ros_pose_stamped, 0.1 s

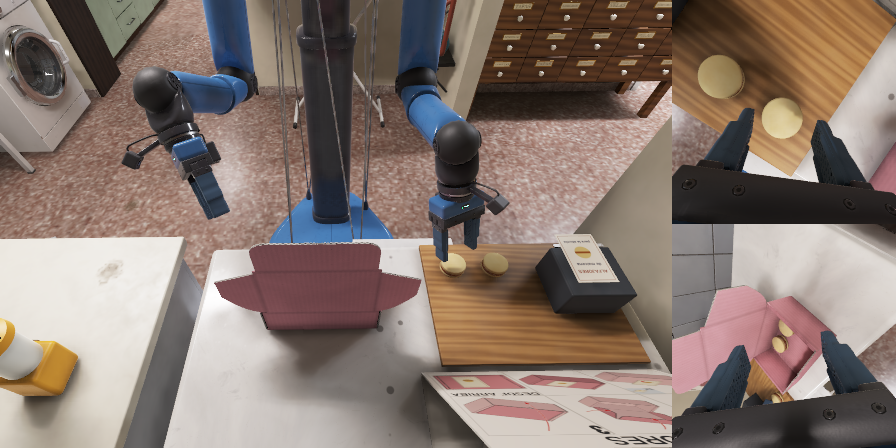R 542 -200 195, 60 37 -71, -56 -44 -70, 75. L 551 264 78, 34 15 -93, 41 -91 0, 61. Base. Camera 972 16 673, -63 0 -77, 1 100 -1
right_pose: {position: {x: 0.5421, y: -0.1995, z: 0.1946}, orientation: {x: -0.826, y: 0.415, z: -0.199, w: 0.325}}
right_gripper: {position: 0.0750}
left_pose: {position: {x: 0.5513, y: 0.2637, z: 0.0779}, orientation: {x: -0.960, y: -0.203, z: -0.186, w: 0.040}}
left_gripper: {position: 0.0613}
base: {forward: 0.0000, left: 0.0000, turn_left: 0.000}

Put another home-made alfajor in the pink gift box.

right_pose: {position: {x: 0.5422, y: -0.1993, z: 0.1946}, orientation: {x: -0.826, y: 0.415, z: -0.199, w: 0.325}}
left_pose: {position: {x: 0.5597, y: 0.2678, z: 0.0578}, orientation: {x: -0.960, y: -0.203, z: -0.186, w: 0.040}}
base: {forward: 0.0000, left: 0.0001, turn_left: 0.000}
